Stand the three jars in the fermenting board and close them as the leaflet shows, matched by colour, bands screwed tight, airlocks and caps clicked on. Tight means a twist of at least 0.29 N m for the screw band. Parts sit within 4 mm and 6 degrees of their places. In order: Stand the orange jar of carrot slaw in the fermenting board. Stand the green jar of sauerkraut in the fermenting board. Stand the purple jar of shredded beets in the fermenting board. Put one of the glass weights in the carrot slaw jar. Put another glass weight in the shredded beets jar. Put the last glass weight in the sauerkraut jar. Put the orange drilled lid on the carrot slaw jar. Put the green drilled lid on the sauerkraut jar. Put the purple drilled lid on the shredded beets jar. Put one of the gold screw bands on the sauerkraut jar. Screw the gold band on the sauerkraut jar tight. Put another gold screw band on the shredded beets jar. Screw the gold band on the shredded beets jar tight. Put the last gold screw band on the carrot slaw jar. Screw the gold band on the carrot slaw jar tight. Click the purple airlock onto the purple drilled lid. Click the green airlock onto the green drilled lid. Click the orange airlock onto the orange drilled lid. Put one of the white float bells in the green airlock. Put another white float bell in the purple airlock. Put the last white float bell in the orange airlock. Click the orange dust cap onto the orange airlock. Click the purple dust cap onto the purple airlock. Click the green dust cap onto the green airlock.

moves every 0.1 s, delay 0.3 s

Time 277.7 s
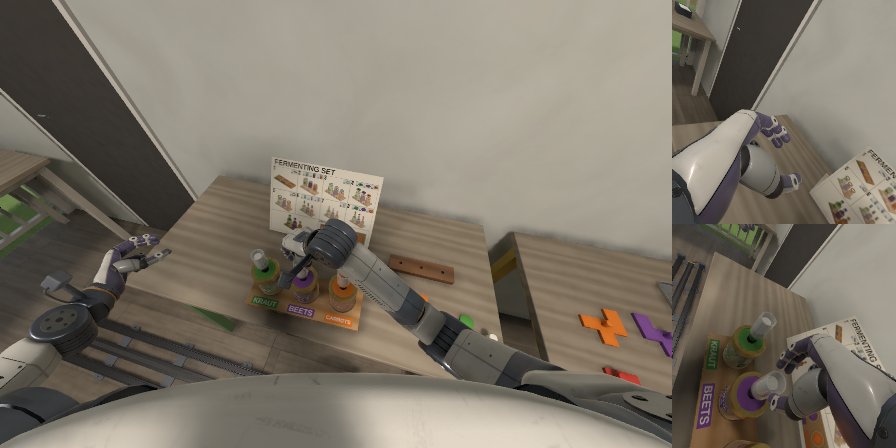C552 R477634323497600504428495569036t515521625i524573625m507572625r490540566l479539559e560629272 L387624329557534574579500439045t515483625i523423625m506424625r490460566l478461560e374584201 E500552

R526465493498502501500
R543477490498504501500
R554494487498506502500
R559510485497506502500
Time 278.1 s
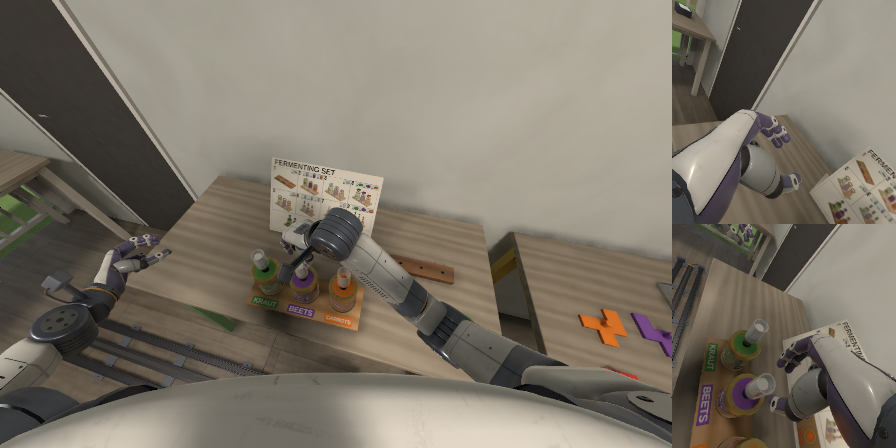C552 R484621322495600503429495570040t515520625i524574625m507574625r490540566l479539559e561626277 L387625329557534574579500439045t515483625i523423625m506424625r490460566l478461560e375584201 E500552

R558517485497506502500
R555522486498506501500
R554523486498506501500
R555525486498506502500
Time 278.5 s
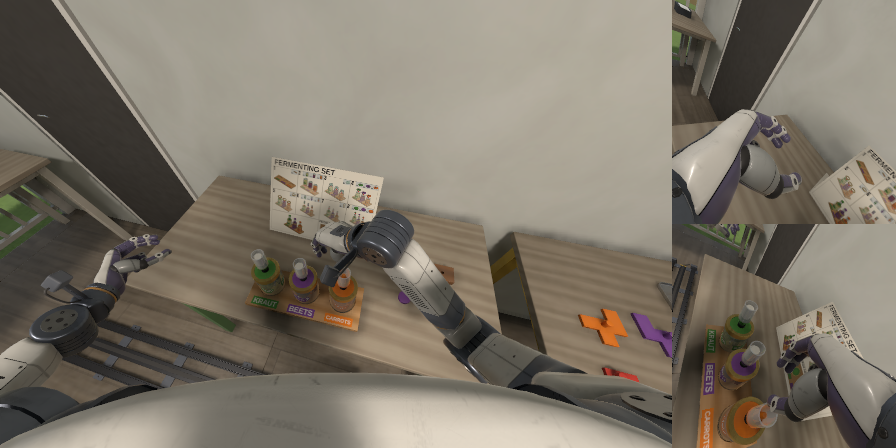C552 R503624317493600500435495576040t515520625i524574625m507574625r490540566l479539559e578629266 L387624330557534574579500439045t515483625i523423625m506424625r490460566l478461560e374584201 E500552

R555524486498505502500
R554524486498505502500e548479443
R554524487498506502500e543473444
R554525487498506502500e540466444
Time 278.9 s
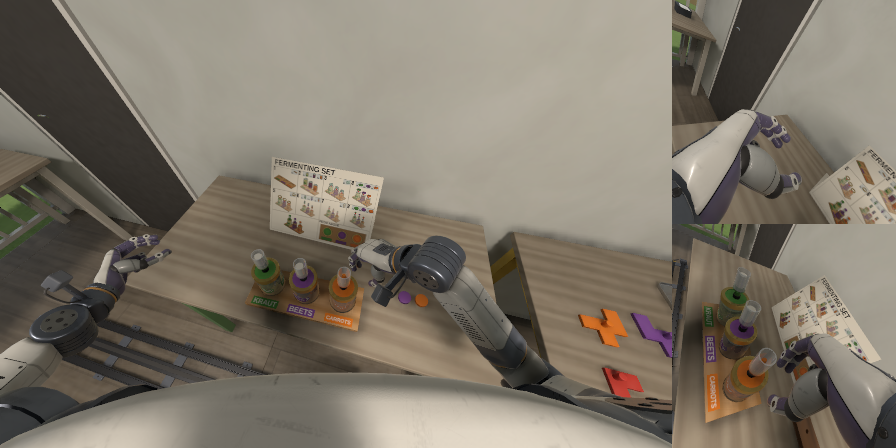C552 R525633311490599498441495581040t515520625i524574625m507574625r490540566l479539559e600625245 L387625329557534574579500439045t515483625i523423625m506424625r490460566l478461560e375584201 E500552

R555525486498506502500e537460447
R555524486498506502500e531458451
R555524486499506502500e526458456
R555524486499506502500e520459462
